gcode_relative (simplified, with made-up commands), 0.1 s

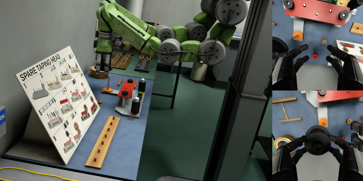R 595 -25 164, 1 0 -100, 10 100 0, 57, tips 18 -37 146, 18 37 146, -18 35 146, -18 -36 146. L 566 121 149, 0 -1 -100, -15 99 -1, 51, tips 19 33 147, 18 -34 147, -18 -33 147, -18 33 147. Base. Camera 321 1301 525, 6 -93 -35, -99 -12 13

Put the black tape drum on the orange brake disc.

T1 G91 G1 X-11.7 Y10.4 Z1.4 A0.1 B0.0 C3.6 S42.6
T2 G91 G1 X2.0 Y15.7 Z-4.1 A0.2 B0.0 C3.4 S50.7
